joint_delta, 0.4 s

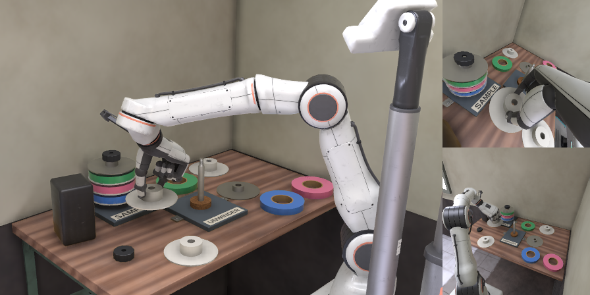R joints -36 15 89 -71 102 97, 600 197 131, 24 4 -97, 15 -99 0, 32, tips 21 29 177, 21 100 178, 9 63 89, -14 60 80, -31 59 73. Torso joints 320. Base. Camera -502 1082 757, 65 -68 -34, -71 -70 2

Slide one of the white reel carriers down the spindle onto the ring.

R568435488479541396485t501517497i502482496m500500500r499502499l501500500 B500500500
